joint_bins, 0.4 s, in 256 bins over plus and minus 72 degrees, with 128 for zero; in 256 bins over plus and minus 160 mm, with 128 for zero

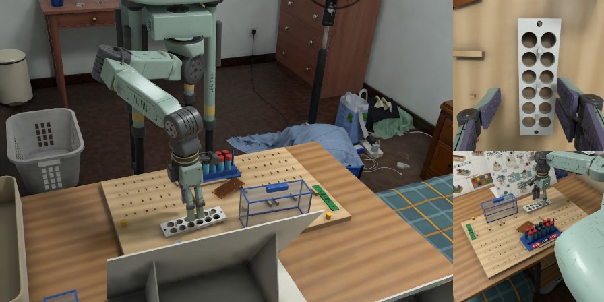R joints 57 109 -98 82 -66 83 -71, 786 -137 75, -1 8 -100, 100 8 0, 64. Torso joints 594. Base. Camera 1699 -404 833, -79 31 -53, 34 94 4

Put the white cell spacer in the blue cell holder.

127 128 128 127 128 128 128 137 128 139 131 128
